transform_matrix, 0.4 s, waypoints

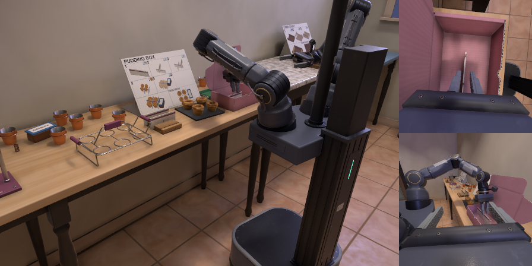R 338 -231 247, 19 98 -7, 98 -18 11, 110. L 511 -29 77, 5 -34 -94, -99 -17 0, 20. Base. Camera -699 1095 598, 73 -53 -44, -58 -82 3
right matrix: -0.097 0.977 0.190 0.338 0.089 -0.182 0.979 -0.231 0.991 0.112 -0.069 0.247; gripper: 0.110
left matrix: 0.158 -0.986 0.054 0.511 -0.926 -0.167 -0.339 -0.029 0.344 0.004 -0.939 0.077; gripper: 0.020
base: 0.000 0.000 0.000

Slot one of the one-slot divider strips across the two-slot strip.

right matrix: -0.096 0.977 0.190 0.338 0.090 -0.182 0.979 -0.232 0.991 0.111 -0.070 0.247
left matrix: 0.150 -0.987 0.051 0.493 -0.927 -0.158 -0.340 0.021 0.343 0.004 -0.939 0.121; gripper: 0.030
